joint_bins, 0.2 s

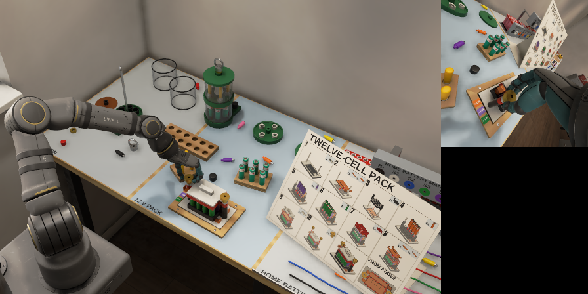R joints -64 50 -72 115 20 34 59, 475 -59 924, 0 0 -100, 37 -93 0, 23, tips 12 20 105, 21 55 106, 6 57 105. Torso joints 565. Base. Camera -319 -709 2029, 60 40 -69, 56 -83 0

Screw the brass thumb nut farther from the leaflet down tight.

128 128 128 128 128 128 128 108 128 126 128 127 133 128 128 131 128 128 128 128 128
